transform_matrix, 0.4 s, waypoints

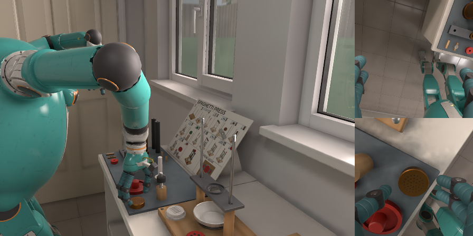R 261 -345 50, -1 3 -100, -95 -32 0, 63, tips 0 -40 145, 12 39 147, -12 39 146. L 358 234 287, 0 0 -100, 0 -100 0, 126, tips 0 75 145, 12 -74 147, -12 -74 147. Base. Camera -101 -1084 521, 55 79 -27, 82 -57 1
right matrix: 0.316 -0.949 -0.009 0.261 -0.948 -0.316 0.026 -0.345 -0.028 0.001 -1.000 0.050; gripper: 0.063; thumb: 0.000 -0.040 0.145; index: 0.012 0.039 0.147; middle: -0.012 0.039 0.146
left matrix: 1.000 0.002 0.000 0.358 0.002 -1.000 -0.004 0.234 0.000 0.004 -1.000 0.287; gripper: 0.126; thumb: 0.000 0.075 0.145; index: 0.012 -0.074 0.147; middle: -0.012 -0.074 0.147
base: 0.000 0.000 0.000

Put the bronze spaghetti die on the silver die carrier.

right matrix: 0.316 -0.949 -0.006 0.262 -0.949 -0.316 0.025 -0.344 -0.026 -0.002 -1.000 0.031; gripper: 0.062; index: 0.012 0.040 0.147; middle: -0.012 0.040 0.146
left matrix: 1.000 0.002 0.001 0.358 0.002 -1.000 -0.004 0.234 0.001 0.004 -1.000 0.287
